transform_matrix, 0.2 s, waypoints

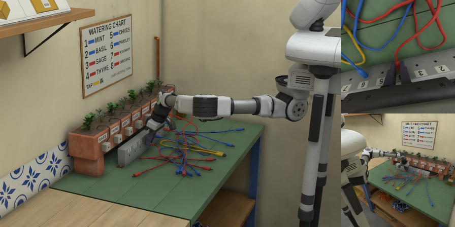R 850 20 50, 35 2 -94, -1 100 2, 12. Base. Camera -127 1947 928, 39 -86 -33, -91 -41 1
matrix: -0.938 -0.012 0.347 0.850 -0.006 1.000 0.019 0.020 -0.347 0.016 -0.938 0.050; gripper: 0.012
base: 0.000 0.000 0.000

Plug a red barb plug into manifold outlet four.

matrix: -0.938 -0.011 0.347 0.850 -0.005 1.000 0.018 0.019 -0.347 0.015 -0.938 0.051; gripper: 0.027
